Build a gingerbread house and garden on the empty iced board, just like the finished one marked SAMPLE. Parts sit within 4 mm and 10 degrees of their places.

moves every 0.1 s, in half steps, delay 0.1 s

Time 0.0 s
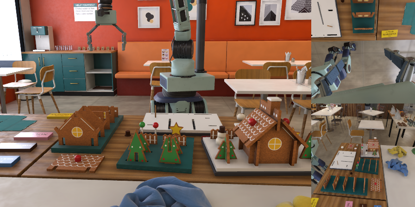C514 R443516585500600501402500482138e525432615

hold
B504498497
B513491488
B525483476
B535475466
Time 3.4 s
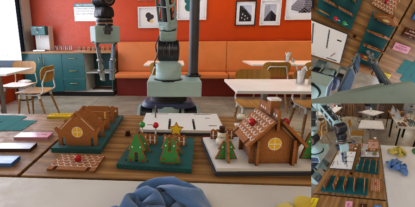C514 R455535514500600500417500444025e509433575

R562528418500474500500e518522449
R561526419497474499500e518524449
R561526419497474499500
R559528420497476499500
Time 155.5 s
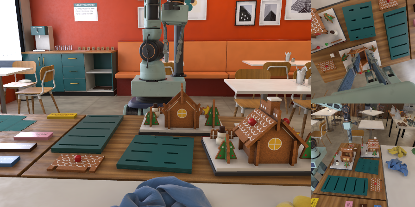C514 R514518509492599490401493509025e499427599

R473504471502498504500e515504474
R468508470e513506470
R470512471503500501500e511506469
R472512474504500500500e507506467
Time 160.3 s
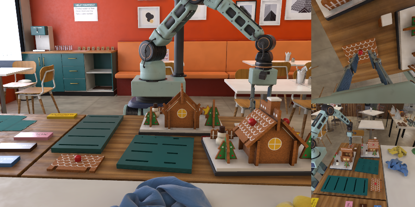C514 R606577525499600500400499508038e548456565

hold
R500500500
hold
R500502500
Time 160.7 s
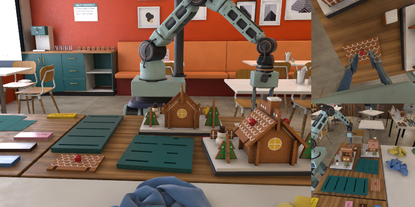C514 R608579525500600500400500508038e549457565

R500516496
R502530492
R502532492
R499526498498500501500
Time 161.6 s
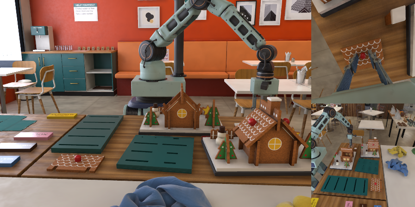C514 R608586524499600499400499508038e552461563

hold
hold
hold
hold
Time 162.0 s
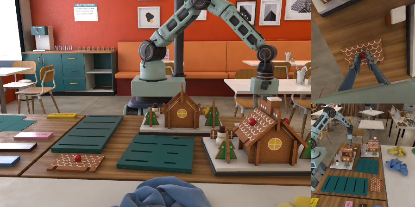C514 R608586524499600499400499508018e552461563

R500498500
R500486500
R497472499
R488462499500508504500
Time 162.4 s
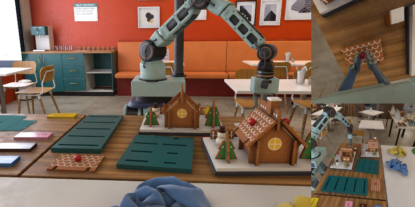C514 R608584524500600499400500508018e552461563

R475460500500518509500
R463460499500526513500
R454460500500530516500
R452460499498532517500
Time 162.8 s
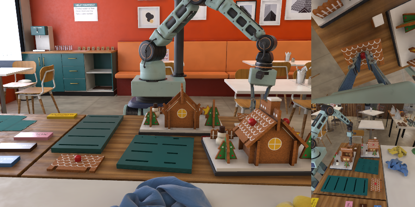C514 R602575523492600500403493523018e549456566

R450460500498532517500
R452462499496532518500
R453464498496532518500
R452462499494532519500
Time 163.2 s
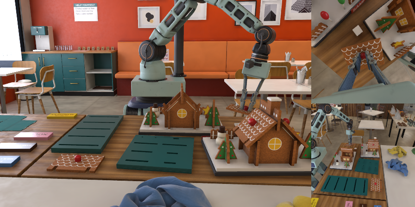C514 R590566523478598501415481549018e548452571

R450460500493532520500
R453462501492532518500
R453462498492532518500
R452464499490530519500
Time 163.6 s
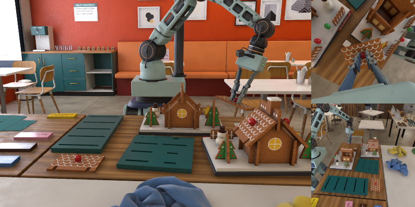C514 R579557523466594502433474570018e547449575

R452464499489530517500
R452464499489530517500
R452466499487528518500
R452468499485528519500
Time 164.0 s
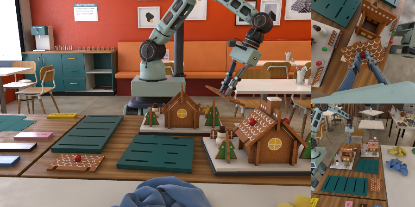C514 R569550523456590503452474584018e546448577

R453468501485528519500
R452468499485528519500
R452470499483528518500
R452474499483528518500
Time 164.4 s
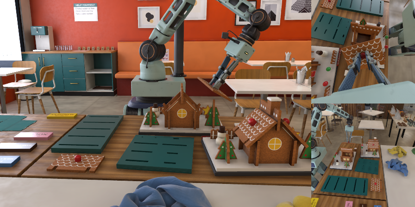C514 R557542523443582503478481596018e546446580

R452478499483526518500
R452494499481524519500
R454514500481524519500
R462540500483520516500
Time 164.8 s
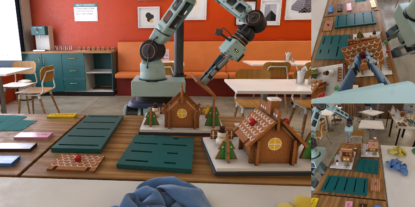C514 R546541523433574504499493600018e548447581

R470558500488514511500
R484554500492508507500
R495540498
R500518500
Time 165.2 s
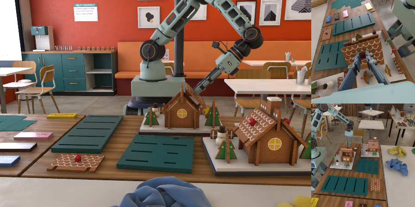C514 R542551523429570505507500600018e552452580

hold
hold
R500500500
hold
R493502504
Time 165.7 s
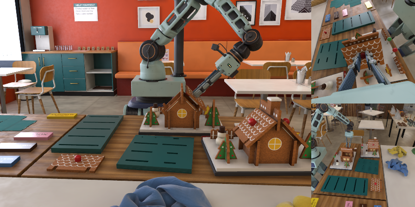C514 R542553523429571505506500600018e553452579

R488504507501502502500
R491506505
R498506501
R502508499
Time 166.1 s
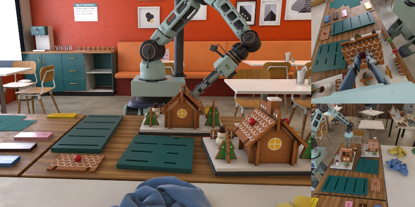C514 R541554524429570505507499600018e553452579

R500510500
R500516500
R500520500
R500514500
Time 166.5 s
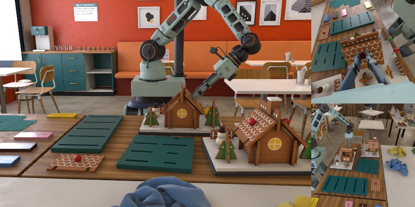C514 R541556523429570505507499600018e554453579

hold
hold
R501504502499500498520
hold
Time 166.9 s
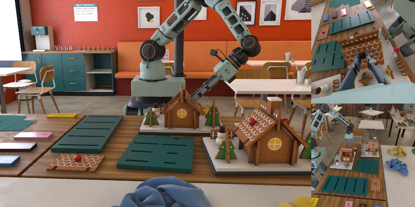C514 R541558523429570506507499600018e555454578

hold
R499500498
hold
hold
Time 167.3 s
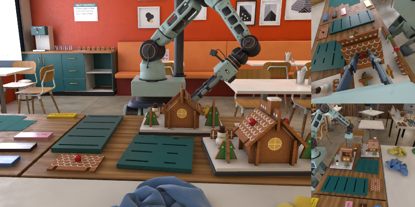C514 R541558524429570505507500600038e555454578

R509490500
R527474499
R522456490504496498500
R491440480508492493500
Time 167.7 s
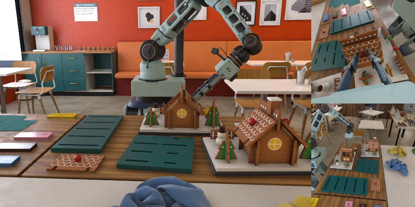C514 R544554523429571505507499600038e554453579

R458434468512488489500
R439436458516482487500
R431448448517478486500
R427464444518476483500
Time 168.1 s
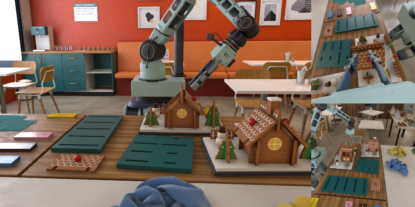C514 R537542517434575505497491600038e544446579

R427490444518476483500
R424514443517474484500
R423532442516472483500
R427536444514472483500
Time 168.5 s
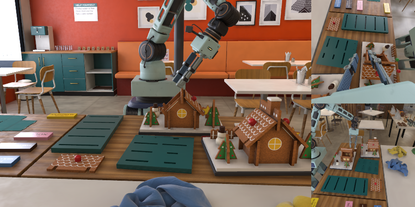C514 R518540503445583505474478594038e530441572

R424536443513472482500
R424536443513472482500
R424536443511470483500
R427536444511470483500
